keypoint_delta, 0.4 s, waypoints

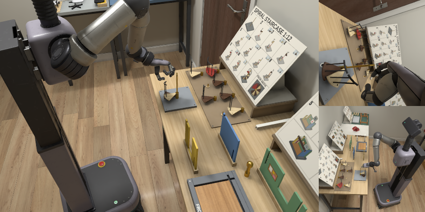R 2 703 961, 30 88 -38, 92 -17 34, 12, tips 15 22 91, 14 57 91, 5 37 62, -8 34 55. Base. Camera 856, -3 67 74, 100 5 0

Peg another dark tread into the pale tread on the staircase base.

R599478514479496484490495477t500499501i501500500m500500499r500500499 B500500500
